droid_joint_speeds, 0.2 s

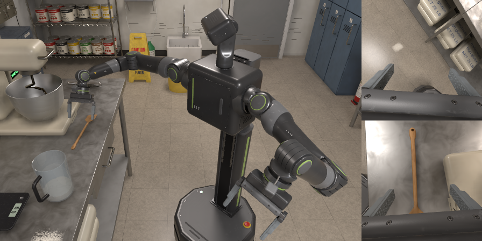R joints -1 82 83 -76 66 -54, 468 -580 65, 41 28 -87, 66 -75 6, 110. L joints 43 71 93 -96 104 24, 542 459 275, 42 -22 -88, 3 -97 26, 110. Torso joints 710. Camera 1003 674 915, -59 -58 -57, -70 71 0

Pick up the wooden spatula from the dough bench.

[0.47, -0.57, 0.24, -0.81, 0.24, 0.55, 0.35, 0.00, 0.01, 0.01, 0.01, 0.00, 0.00, 0.00, 0.000]
